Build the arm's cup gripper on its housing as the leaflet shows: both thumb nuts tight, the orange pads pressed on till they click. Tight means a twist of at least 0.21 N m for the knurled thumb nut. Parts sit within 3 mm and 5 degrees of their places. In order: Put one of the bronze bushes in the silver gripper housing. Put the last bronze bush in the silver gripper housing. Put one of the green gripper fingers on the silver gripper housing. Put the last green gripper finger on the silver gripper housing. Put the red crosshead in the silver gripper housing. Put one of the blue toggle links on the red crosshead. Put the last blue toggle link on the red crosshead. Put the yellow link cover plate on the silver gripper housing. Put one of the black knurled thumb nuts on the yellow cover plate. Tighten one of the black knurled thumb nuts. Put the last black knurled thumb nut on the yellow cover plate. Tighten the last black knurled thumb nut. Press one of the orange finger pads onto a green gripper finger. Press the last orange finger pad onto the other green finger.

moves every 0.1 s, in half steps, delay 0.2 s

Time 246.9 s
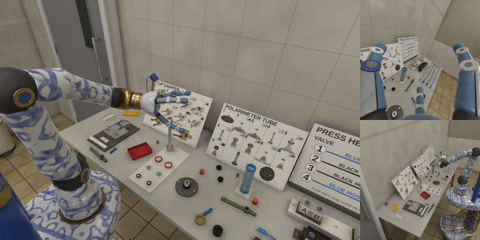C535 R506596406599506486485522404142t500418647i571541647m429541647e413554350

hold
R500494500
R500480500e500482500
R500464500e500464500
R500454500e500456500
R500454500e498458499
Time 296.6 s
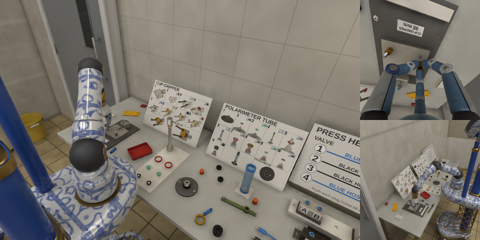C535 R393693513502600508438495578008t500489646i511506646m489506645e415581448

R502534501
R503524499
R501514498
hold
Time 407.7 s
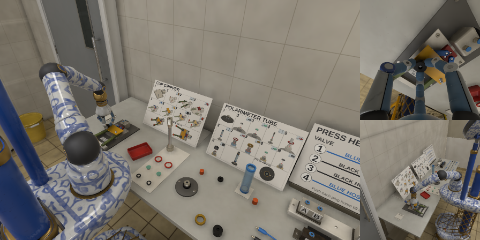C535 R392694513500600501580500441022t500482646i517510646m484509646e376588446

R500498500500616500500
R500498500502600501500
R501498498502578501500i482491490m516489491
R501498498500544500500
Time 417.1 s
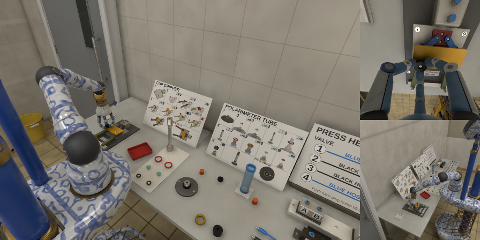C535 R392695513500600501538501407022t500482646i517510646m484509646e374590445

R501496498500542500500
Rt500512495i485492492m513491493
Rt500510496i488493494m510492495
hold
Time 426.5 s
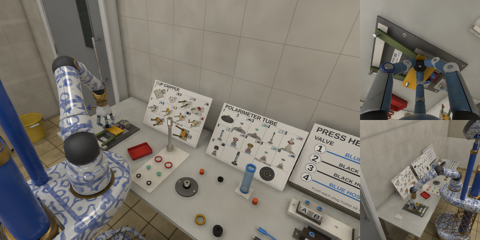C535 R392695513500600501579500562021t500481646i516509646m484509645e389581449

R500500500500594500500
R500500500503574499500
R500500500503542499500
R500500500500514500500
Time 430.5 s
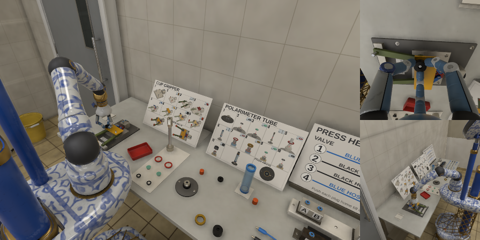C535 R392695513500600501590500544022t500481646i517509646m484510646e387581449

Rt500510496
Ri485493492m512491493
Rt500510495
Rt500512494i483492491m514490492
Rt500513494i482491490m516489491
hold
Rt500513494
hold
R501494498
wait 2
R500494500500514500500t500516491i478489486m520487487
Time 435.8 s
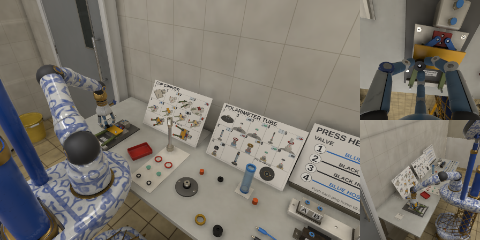C535 R392694513500600501553501415026t500479646i519507646m484513646e375588446

Rt500495501i503505501
Rm495500501
R498502499
Ri501501500
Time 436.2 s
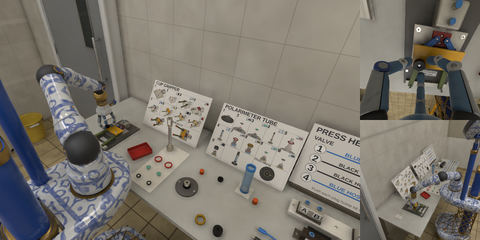C535 R393694513500600501552500415037t500473646i523511646m478515646e375588446

hold
hold
R503494499t500498500i502502500m498500500
R503486497502500501500
R512474491506498500500
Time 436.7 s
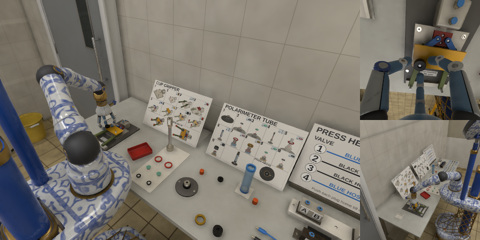C535 R392694512500600501552500415040t500472646i524513646m476515646e375588446

R523462483511496500500
R546458465521494501500
R569460450529490502500
R586464435530488500500
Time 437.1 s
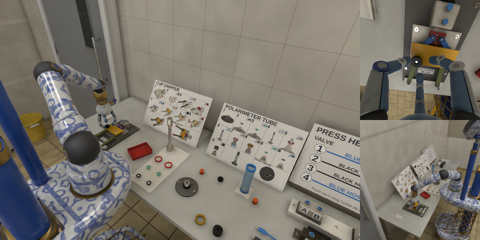C535 R395689511500600505554504416044t500470646i526515646m474515646e376582442

R600470427525488494500
R602476426518488491500
R604478426508486488500e581446463
R604478428500488487500e561462466
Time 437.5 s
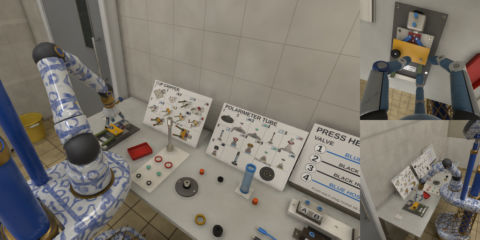C535 R412681499499596527560522423044t500470646i526515646m474515646e391561432

R603480430496488486500e551470469
R605482431494488487500
R605482431492490487500
R606482433492490487500
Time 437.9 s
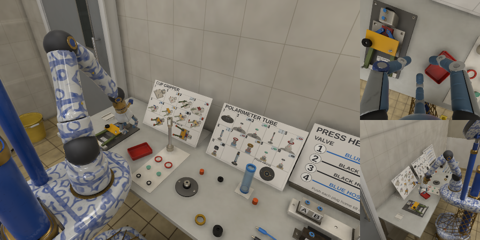C535 R438676482505595531570519431044t500470646i526515646m474515646e410550422

R606482433493490485500
R610482435490490486500
R609484437490490486500
R610488439490490486500
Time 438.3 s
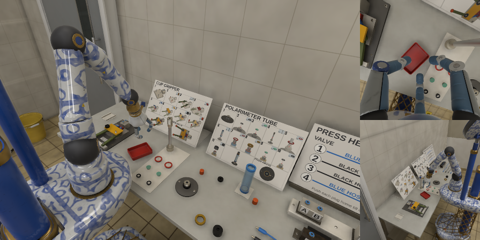C535 R458672469511595528576510436044t500470646i526515646m474515646e417547417

R611492437488488485500
R612496440488484485500
R614502442488482485500e550514522
R615510443486480486500
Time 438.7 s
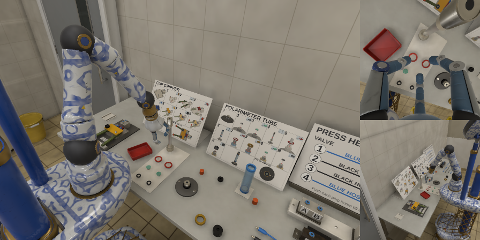C535 R481669455518596523581498442044t500470646i526515646m474515646e426546415

R612518446486476486500
R613526449486470486500
R613532451484466486500
R611538454482464490500
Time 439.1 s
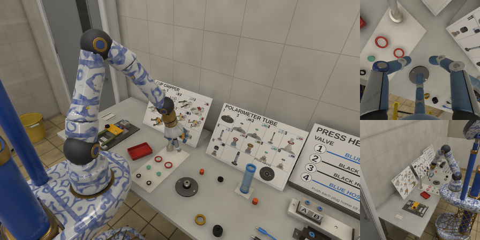C535 R506671443525595517589485456044t500470646i526515646m474515646e439550419

R610544458482462498500
R611548461480458508500
R611552463479456518500
R601554466481460525500e599608520
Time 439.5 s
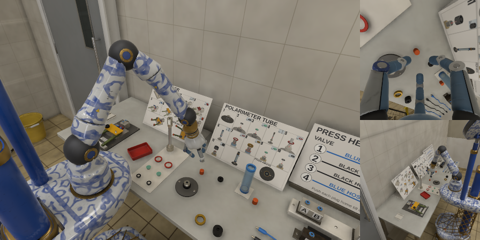C535 R530679433526596512596476483044t500470646i526515646m474515646e459559422

R585554470482466526500
R556546479488476521500
R534534487493484514500
R517518495
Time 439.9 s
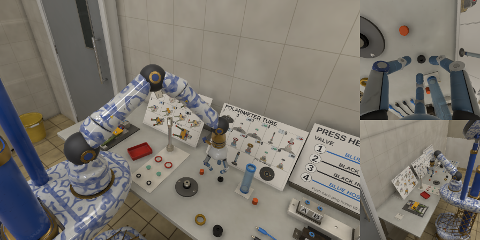C535 R552692424505600502598495517044t500470646i526515646m474515646e483586425

R504508499500498500500
hold
hold
hold
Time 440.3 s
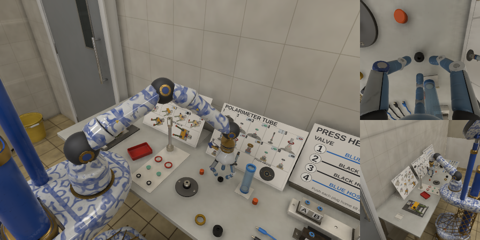C535 R555696423500600500598500522044t500470646i526515646m474515646e486590425

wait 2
R500502500
R498508499
R498514499
R498520499
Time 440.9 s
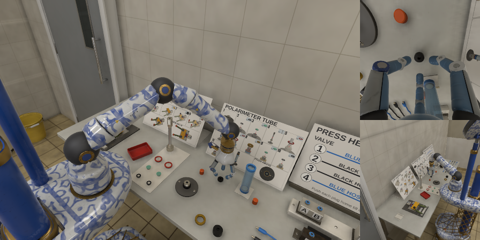C535 R555696423500600500598500522044t500470646i526515646m474515646e486590425

R498524499
R498526499
R498524499
R500520500
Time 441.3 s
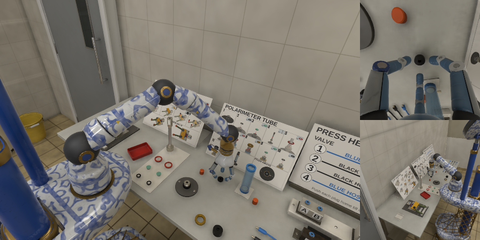C535 R555700423500600500598500522044t500470646i526515646m474515646e487592425

R500514500
R500510500
hold
hold
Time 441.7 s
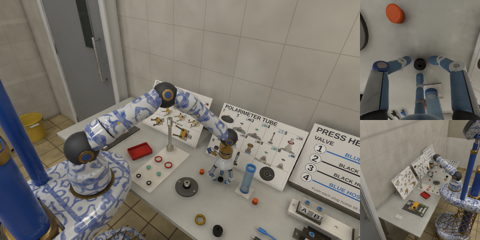C535 R555705423500600500598500522044t500470646i526515646m474515646e488595425

hold
R500500500t500505500i496497500m505498500
R500502500t500511500i491495500m509495500
Rt500511500i490494500m510495500
R500502500t500502499i497498499m504498499
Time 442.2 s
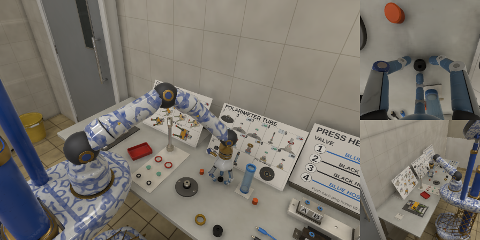C535 R555705423500600500598500522043t500471646i526515646m474514646e489595425

Rt500507497i490494496m510494496
Rt500503499i496498499m504498499
Rt500509498i489494496m510494496
Rt500514495i483491492m517491492
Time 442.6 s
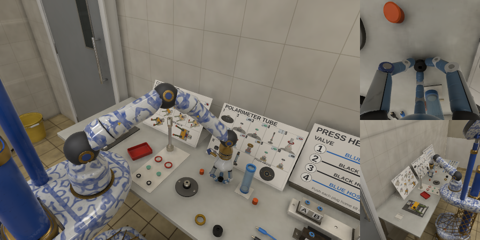C535 R555706423500600500598500522025t500479646i518510646m482510646e489596425

Rt500515493i482490489m519490489
hold
Ri482489490
R500494500i483490490
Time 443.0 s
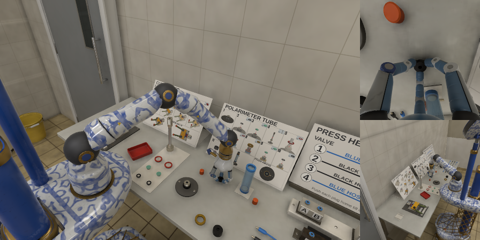C535 R555706423500600500598500522022t500482646i516510646m484509646e489596425

R497486501500496500500m518490490
R486474504502486494500
R475464506502474488500
R456456510503458480500
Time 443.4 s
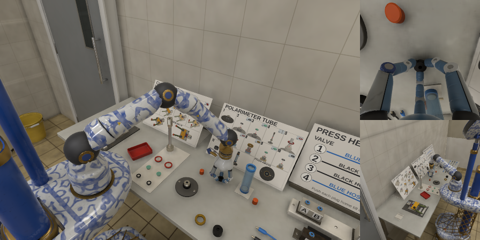C535 R555704423500600500597500523021t500482646i517510646m484509646e488595425

R440454513502446475500
R426454518499436472500
R421458521497432471500
R418462522493430476500
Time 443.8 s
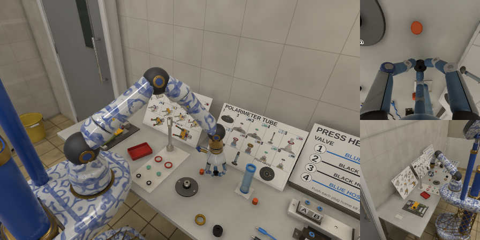C535 R546696426514599504586486550021t500482646i517510646m484509646e479577422

R415464523490428481500
R415468530488426487500
R417470532486426493500
R417472537483428494500
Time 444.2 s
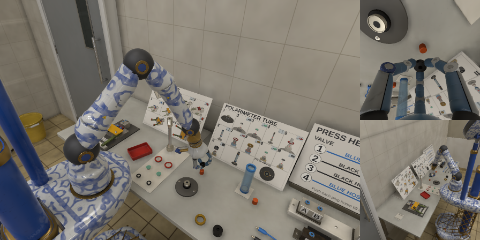C535 R529687431529595512545476586021t500482646i516510646m484509646e468560412

R416476538483428494500
R418478541485426495500
R420480542485426495500
R418482545485426495500
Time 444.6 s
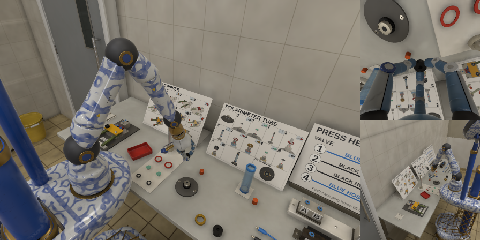C535 R509681439527595517485487598021t500482646i516510646m484509646e454551408

R420484548486426493500
R420486546487426493500
R419486548489426494500
R421488549490426492500
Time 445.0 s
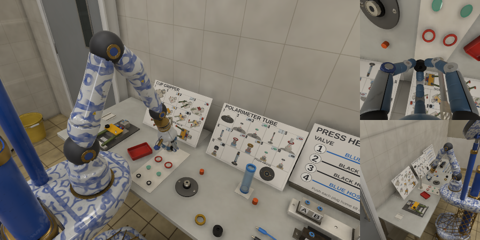C535 R491677449523595520434500575021t500482646i516510646m484509646e445547408

R423490551491424490500
R421490551491424490500
R421492549493426489500i483490491m518491490e476496508
R421494551495426490500
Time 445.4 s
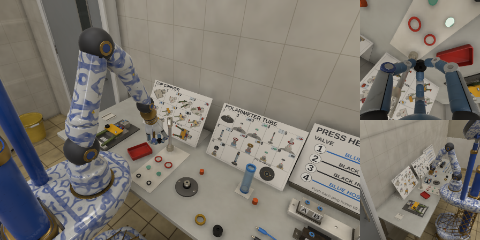C535 R474674460517596524405510528021t500482646i516510646m484509646e439546408

R420496552495426490500
R423500551496426488500
R421502551496424488500
R421504551496424488500
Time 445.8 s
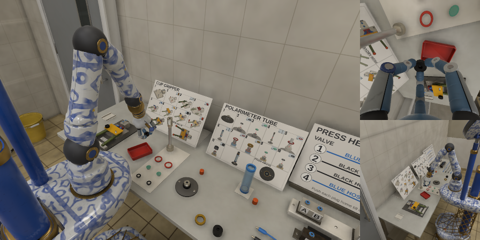C535 R459673469512596527404518480022t500482646i517510646m484510646e435546410

R423506551498426487500
R423512551498426487500
R421516551494426487500
R423520549489426490500
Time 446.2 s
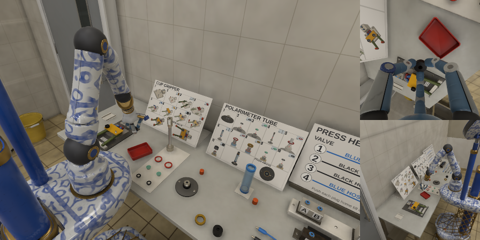C535 R439674482506595529437526427022t500482646i517510646m484510646e434548418

R428524549484428490500e515538560
R430528548480430491500e516548569
R430530548477430494500e518558574
R439534542476436496500e518566574
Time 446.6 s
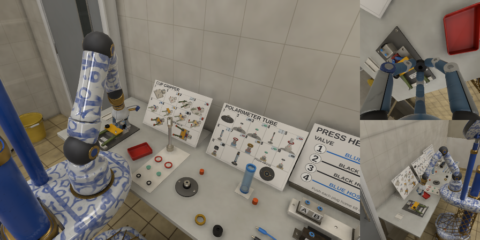C535 R423679492501598521487521403022t500482646i517510646m484510646e436557432

R450536533478444496500e522572569
R465530522486460497500e520560552
R480524514492476499500e516542533
R492514506e513526517
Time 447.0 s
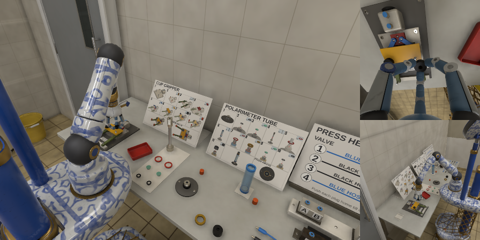C535 R411686499499600504528504404022t500482646i517510646m484510646e439568444

R497506501500498500500e513512507
hold
hold
R500500500
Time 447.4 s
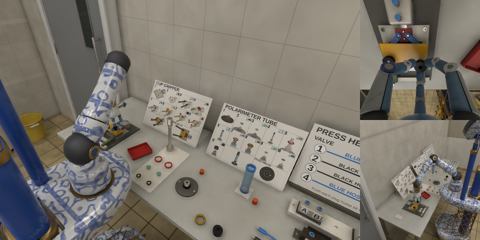C535 R409689501500600500539501408022t500482646i517510646m484510646e443574449

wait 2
R500502500
R500504500
R500506500
R500510500
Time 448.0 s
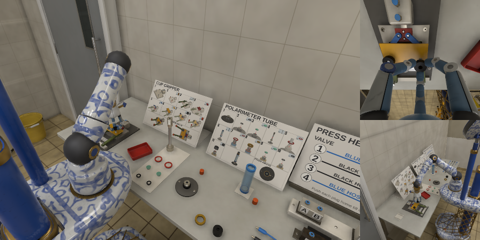C535 R409689501500600501539501408022t500482646i517510646m484510646e443574449

R500512500
R500512500
R500512500
R500510500i482490490
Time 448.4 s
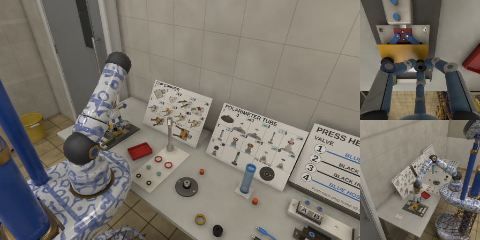C535 R409691501500600501538501408022t500482646i517510646m484510646e443576450

R500506500
hold
R500504500
hold
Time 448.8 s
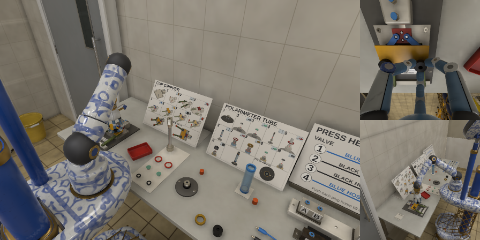C535 R409693501500600501539501408021t500482646i517510646m484510646e442577450

hold
R500502500500524500500
R500502500500552500500
R502502501500582500500
R502502501500606500500
R500502500500618500500
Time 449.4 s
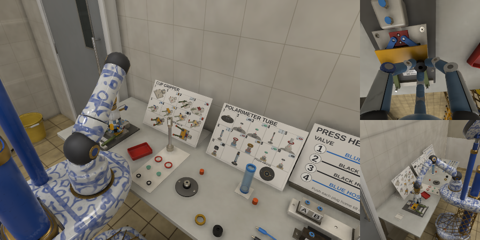C535 R409693501500600501514501401021t500482646i517510646m484510646e439575450

R500502500500620500500i481491490
R500502500500620500500
R500502500500620500500
R500502500500620500500
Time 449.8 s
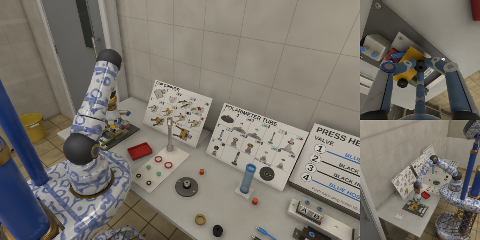C535 R409693501500600501443501418021t500482646i517509646m485510646e433573450

R500502500499620502500
R500502500499618502500
R499502502500618500500
R499502502500620500500e450498497
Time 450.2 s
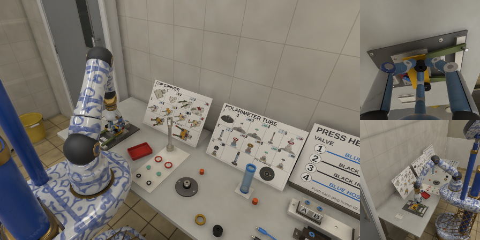C535 R409694501499600501400499502021t500482646i517510646m484510646e423570449

R499502502500620500500
R499502502500620500500
R501500503500620500500
R501500503500620500500i480492490m516490491
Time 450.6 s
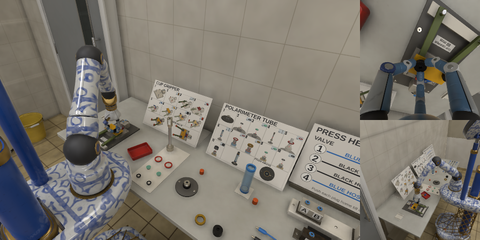C535 R409694501500600501430499571021t500482646i517509646m485510646e416569448

R501502504500620500500
R501500504502620501500
R501500503502620501500
R503500503502618501500
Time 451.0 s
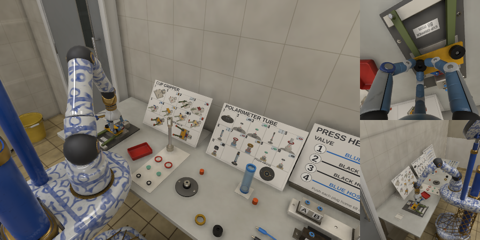C535 R408694501500600500521500598021t500481646i516509646m484509646e406570447

R503500503500618500500
R503500503500620500500
R503500503502620501500e451516493
R503500503503620499500t500515493i483492491m518493491
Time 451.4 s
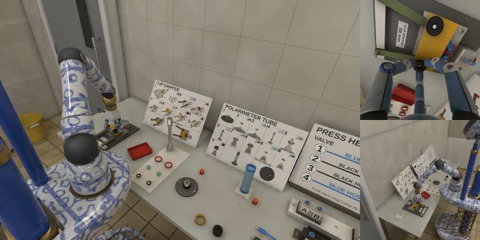C535 R408694501499600500583500556021t500481646i516509646m483508646e400571447

R503500503501620498500
R503500503500620500500
R503498503502620501500
R503498503502620501500
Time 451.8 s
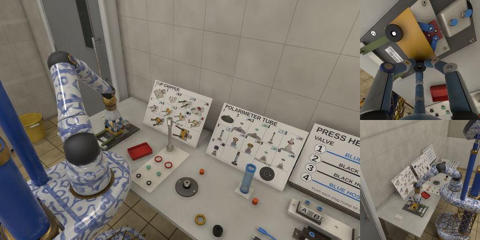C535 R408694501500600501596500472021t500481646i515510646m483509646e390575445

R503498503500620500500
R503500503500620500500
R503498503503616499500i484489490m519491490
R503498503503600499500
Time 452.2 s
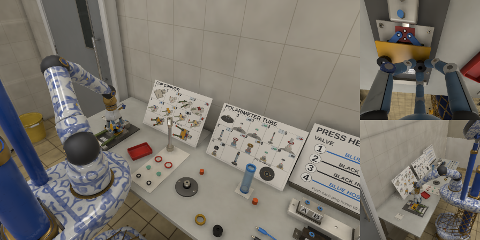C535 R408694501499600500529500404022t500483646i515511646m483510646e381580444

R503498503500578500500e473522497
R503498503500544500500
Rt500512494i482489489m519489489
R502498501502504501500
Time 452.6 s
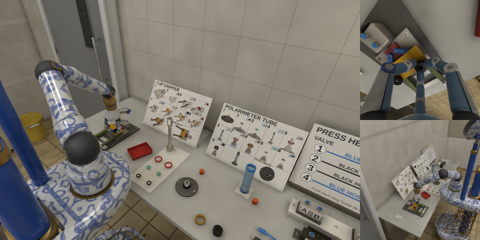C535 R408694501500600500465500406022t500483645i516511646m483511646e376584443

hold
hold
R501498503500498500500t500509496i486492493m515492493
R501498503500496500500t500503499i495497498m505497498
